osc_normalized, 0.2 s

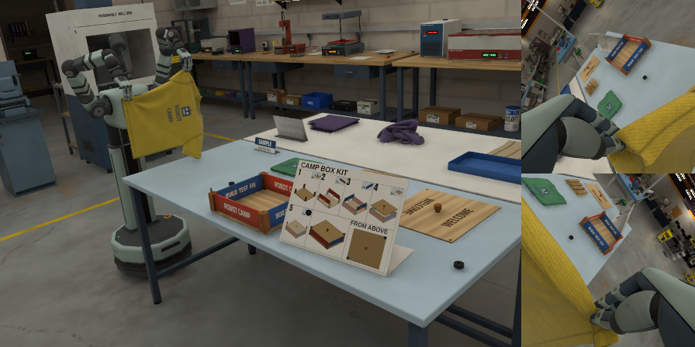R 503 -198 1223, 0 -1 -100, 100 -3 0, 0, tips 12 31 106, 19 42 105, 3 41 105, -11 38 102. L 513 152 1309, -1 0 -100, -100 2 1, 0, tips 12 -32 106, 17 -43 106, 4 -43 106, -10 -38 103. Base. Camera 2724 -1248 1613, -72 60 -34, 67 74 -10

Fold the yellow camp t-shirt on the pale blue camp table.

[0.002, -0.001, 0.003, 0.000, 0.000, 0.000, 1.00, 0.000, 0.000, 0.000, 0.000, 0.000, 0.000, 0.000, 0.000, 0.000, 0.000, 0.000, 0.000, -0.001, 0.001, 0.004, 0.000, 0.000, 0.000, 1.00, 0.000, 0.000, 0.000, 0.000, 0.000, 0.000, 0.000, 0.000, 0.000, 0.000, 0.000, 0.000, 0.000, 0.000, 0.000]
